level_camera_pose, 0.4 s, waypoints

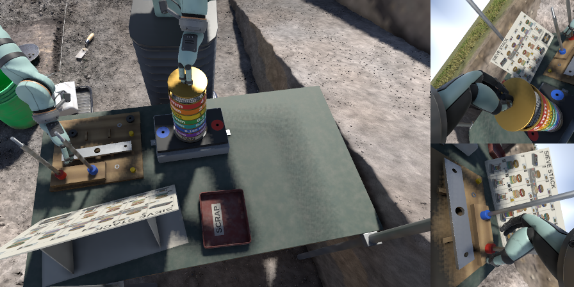R -437 761 354, -28 93 -23, 65 1 -76, 55, tips 13 6 104, 17 74 105, 4 73 105. L -49 534 471, 0 100 0, 8 0 100, 10, tips 13 -28 104, 18 -52 105, 3 -50 104. Base. Camera 1587, 4 89 46, 100 -4 0
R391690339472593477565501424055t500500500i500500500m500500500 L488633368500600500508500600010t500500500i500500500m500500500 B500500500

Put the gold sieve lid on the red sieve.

R391690339472593477565500424055m500499500 L487637368500600500508500600000t502486496i499511496m500503499
